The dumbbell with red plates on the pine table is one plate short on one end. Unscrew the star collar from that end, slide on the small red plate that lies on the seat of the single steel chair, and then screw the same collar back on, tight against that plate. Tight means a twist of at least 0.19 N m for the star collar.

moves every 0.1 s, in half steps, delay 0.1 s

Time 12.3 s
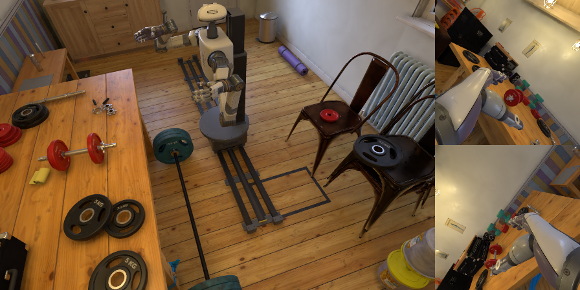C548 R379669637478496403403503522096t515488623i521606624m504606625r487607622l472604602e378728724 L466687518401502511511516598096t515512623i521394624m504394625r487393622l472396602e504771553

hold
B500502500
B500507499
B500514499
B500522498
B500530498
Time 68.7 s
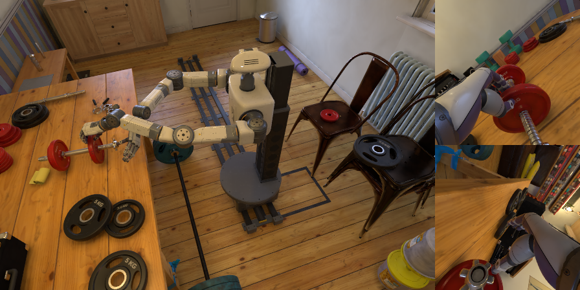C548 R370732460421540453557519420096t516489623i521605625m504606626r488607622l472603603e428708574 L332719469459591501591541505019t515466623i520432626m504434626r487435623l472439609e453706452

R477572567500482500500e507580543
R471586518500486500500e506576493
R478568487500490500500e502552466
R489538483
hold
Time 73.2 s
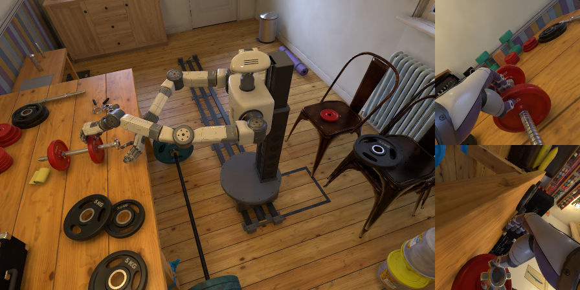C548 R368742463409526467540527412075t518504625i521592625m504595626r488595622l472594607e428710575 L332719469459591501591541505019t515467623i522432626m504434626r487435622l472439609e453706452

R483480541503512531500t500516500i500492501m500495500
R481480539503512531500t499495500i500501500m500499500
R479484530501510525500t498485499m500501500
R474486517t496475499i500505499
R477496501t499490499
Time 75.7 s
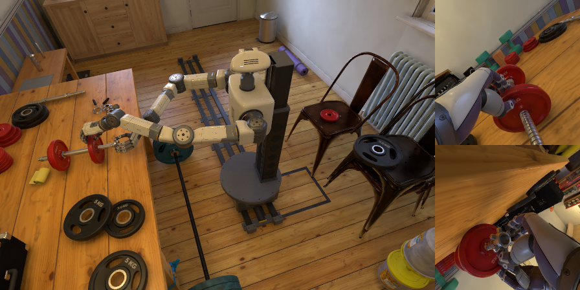C548 R359735473402500478521537409051t515519624i521587625m504582625r488574622l472569609e429720581 L332719469459591501591541505019t515467623i522432626m504434626r487435622l472439609e453706452

Rt500499500r500501500l500502501
Rt501513497i500491500m500495499r500508500l500515500
Rt502527492i500483499m500491498 Lt500470487i498523492
Rt503536487i499479498m500489497
Rt503533488m500489497
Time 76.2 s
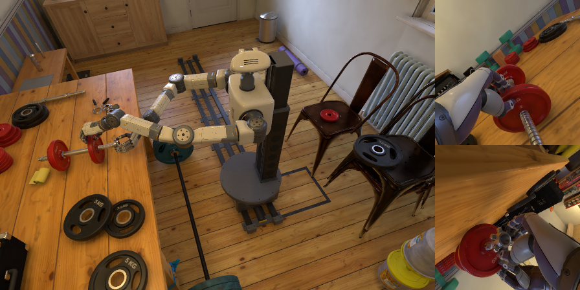C548 R358735473402500478521537409044t516524624i522585626m504582625r488578622l472580610e429720581 L332719469459591501591541505019t515467623i520432626m504434626r486435622l472439609e453706452

Rt503533488i498481497m501483497r500497500l500497500
Ri498484497m502481496
Rm503481496
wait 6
Rt502532488
hold
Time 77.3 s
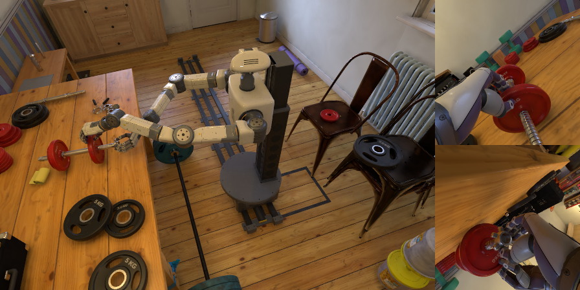C548 R358735473402500478520537409039t516526624i523577625m502583625r488576622l472578609e429720581 L332719469459591501591541505019t515467623i519432626m504434626r486435622l472439609e453706452

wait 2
R503500495523500505500
R504500493551498511500
R504502491578498518500
R504502493594500519500
R503502495602500521500t501532487m503481495
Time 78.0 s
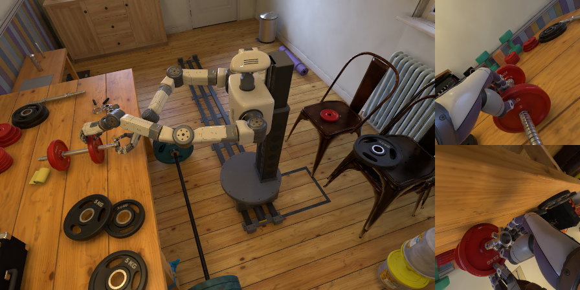C548 R359735473403499478516569429039t516526624i523577625m502583625r488576622l472578609e429705576 L332719469459591501591541505019t515467623i519432626m504434626r486435622l472439609e453706452

R505504495604500521500
R505504497602500521500
R505504497604502521500e523502399
R507504497604502521500e513548417
R506504499603502523500t500531488i497486497m503480495e509574424
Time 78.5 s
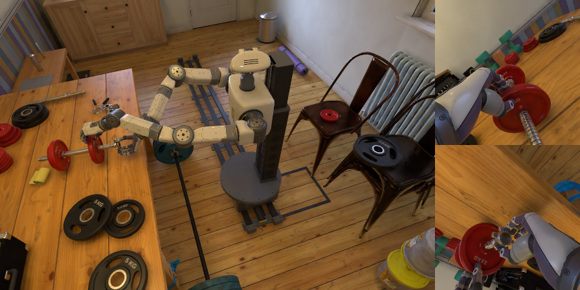C548 R359736472403500477498600509039t516527623i523577625m502583625r488576622l472578609e435688551 L332719469459591501591541505019t515467623i519432626m504434626r486435622l472439609e453706452

R508504500603500523500e512580429
R508504500601500523500e517578434
R508502502588502520500e518570449
R508502502568502517500e514560464
R503502503541502511500e508538481
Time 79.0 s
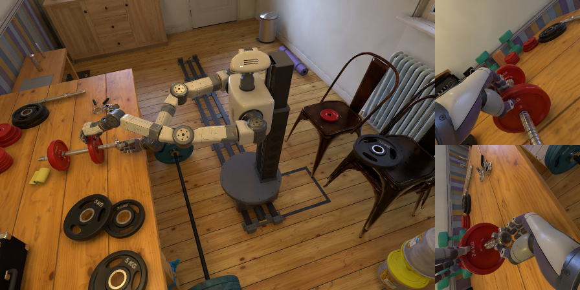C548 R360737472403501477482560578039t514527623i522577625m502584625r488576622l472578609e438706535 L332719469459591501591541505019t515467623i519432626m504434626r486435622l472439609e453706452

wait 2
R500500500
hold
R502500500 Lt499484495i501512497m501507497r501503499
R508500502 Lt500499500i500501500m500501500r500501500
R516498504e491508512 Lt500502500i500498500m500498500r500498500l500498500
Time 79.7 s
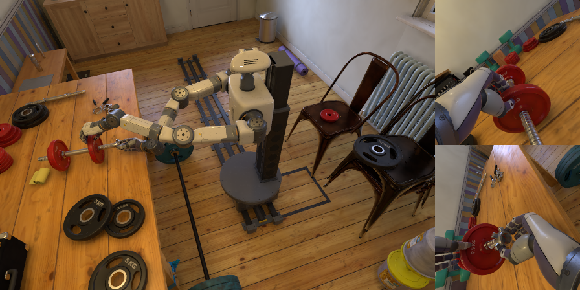C548 R361737472402500478481549585039t514527623i522577625m503584625r488576622l472578609e439711533 L332719469459591501591541505019t515467623i520432626m504434626r486435622l472439609e453706452

R523496505 Lt500504500i499496500m500496500r500496500l500495500
R530496511 Lt499511500i500492499m500491499r500489499l499486500
R540490515i497486497m504479494 Lt500527501i501480498m500480499r501482499l499476501
R538488531500500498500 Lt500533501i501473498m500475499r501475500l500472498
R531488552497500495500 Lt500532499i501474498m500471499r501476501l501475494
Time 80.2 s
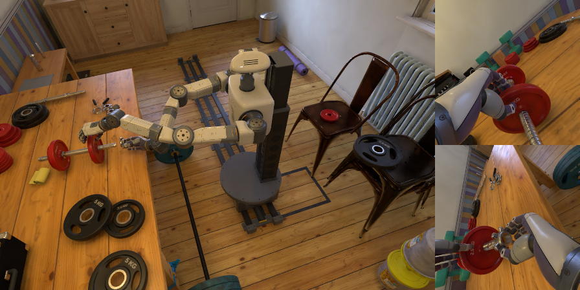C548 R367736474403500478481549585039t514527623i522577625m503584625r488576622l472578609e437710538 L332719469458591501591542505043t515480624i520420626m504422626r486423622l471424611e453706452

R517488580494502492500e471472584 L502494500t500519499i501485499r500481499l502485494
R507490598494502490500 L506486501t500510499r500489499l501491496
R502490601494502488500 L510476500i500499500r500493499l500494497
R502490593492500488500t504531489m502478495 L515468499
R502490580485504486500 L522462495
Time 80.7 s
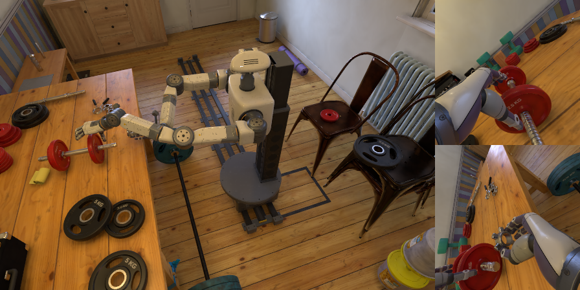C548 R372734493403506478484553583039t513527623i522577625m504584625r488576622l472578609e430705558 L333717469458591500591542505096t515512623i521394624m504394625r487395622l473398604e453706450

R504490564471508485500 L529462488
R509488553457514482500t505532488i497487498m502479495 L538466478502496500500
R511486550445518479500 L546472469506492501500
R514482548438520476500 L559476458510486500500
R516480547436522475500 L570476446512484501500
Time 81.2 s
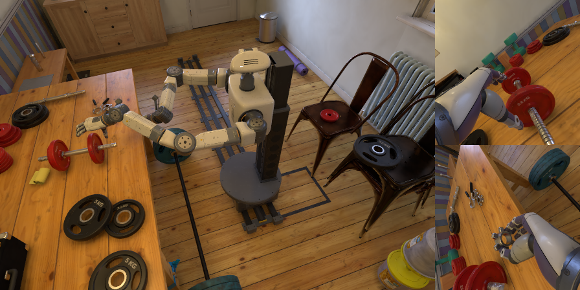C548 R374732510403514483500576565039t514527624i522577625m504584625r488576622l472578609e429705578 L341708465457590500590543508096t515512623i521394624m504394625r487393622l472396602e455707439

R519478543437522478500 L577480440512482501500
R518480537437522478500 L582486436510482500500
R515482532437520478500 L585494443506486499500
R513482532435520477500 L589502450500492498500
R515482532437520478500 L591512459497496497500e553520428
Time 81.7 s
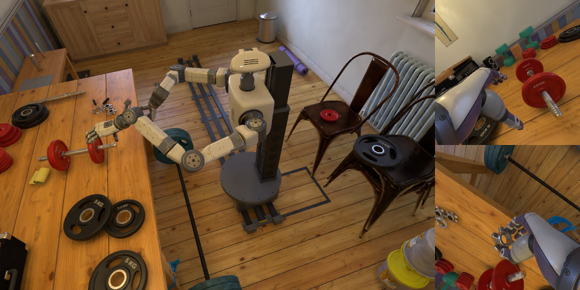C548 R378727520404527489526596513039t515527624i522577625m504584625r488576622l472578609e431711594 L360703451455589502587543525096t515512623i521394624m504394625r487393622l472396602e465713419

R515482532437520478500 L595516462495498497500e557518431
R516482530437520478500 L597520462493498496500e560520436
R514484530437520478500e527542555 L597522462493498496500e563520440
R514484530438520476500e531546554 L594522464493498496500e564514443
R514484530437520478500 L594520464495498497500e570508444
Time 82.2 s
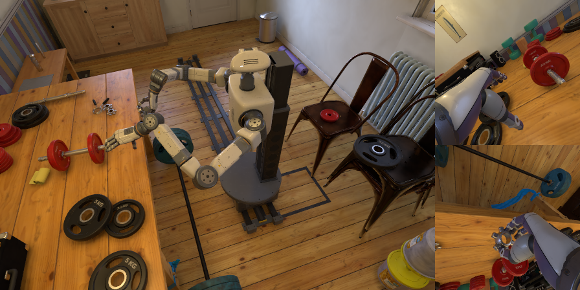C548 R382723528409540487541580456039t515527624i522577625m504584625r488576622l472578609e436719609 L384707441456590496587543525096t515512623i521394624m504394625r487393622l472396602e479719402

R516484530440524476500 L594520464495498497500
R518484529443528473500 L597520462495498497500
R519482525449532470500 L588518466495498497500
R518482522457538466500 L572516471495498497500
R518484522459542462500 L550512480
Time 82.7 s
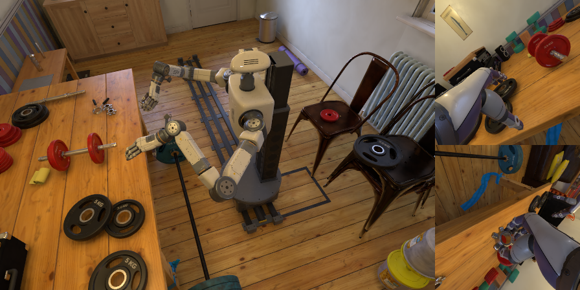C548 R386720535417553484540537416039t516527624i522577625m504584625r488576622l472578609e444728621 L407712432457590490586544525096t515512623i521394624m504394625r487393622l472396602e498721389

R518484522460544460500 L523506491498500498500
R519484523460544460500 L507502497
R519482523460544460500
R519482523462544461500
R520484521462544461500
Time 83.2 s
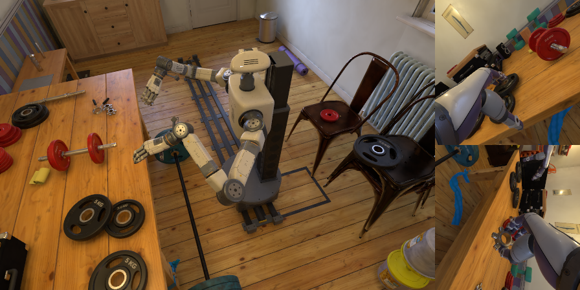C548 R392716541434574489510495401039t516527624i522577625m504584625r488576622l472578609e448730626 L414714429459590489587543525096t515512623i521394624m504394625r487393622l472396602e504721386

R519484523462542461500
R519486523460542460500
R519486523460544460500
R519486523460544460500
R518486520463540463500
